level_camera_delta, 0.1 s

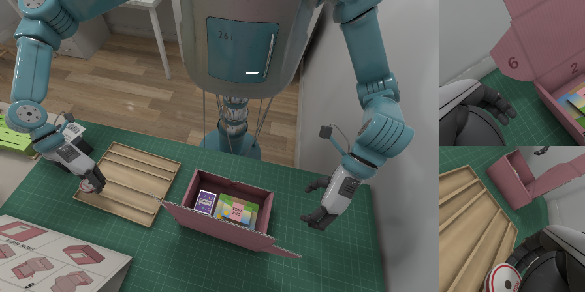R -367 556 209, -10 96 -27, 89 -4 -46, 50, tips 15 13 124, 21 77 125, 4 78 125. L 228 500 134, -23 97 7, 30 0 95, 59, tips 15 -9 124, 21 -84 125, 4 -84 125. Base. Camera 630, 1 86 52, 100 -1 0

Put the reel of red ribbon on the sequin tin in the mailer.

R510493500501509497485t500510499i499493499m501495499 L500500500500500500501t500500500i500500500m500500500 B500500500
